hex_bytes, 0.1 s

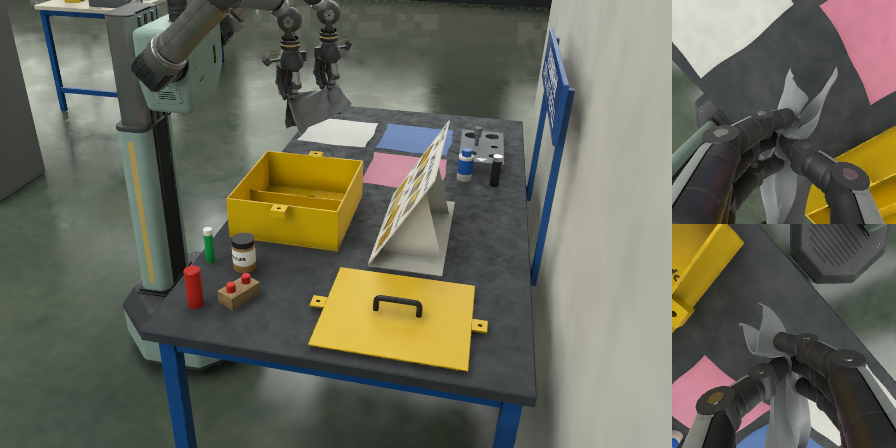R -140 652 2002, -1 100 -1, -60 0 80, 0, tips 0 -5 144, 23 1 145, 0 12 148, -23 16 146. L -18 647 2095, 0 100 0, 59 0 -81, 0, tips 0 5 145, 23 0 145, 0 -12 149, -23 -6 145. Base. Camera 912, 0 49 87, 100 -1 0

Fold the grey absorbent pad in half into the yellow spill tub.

800800800800800800FF4800800800800800800800800800800800800800800800800800800FFF80080080080080080080080080080080080080180E7F2
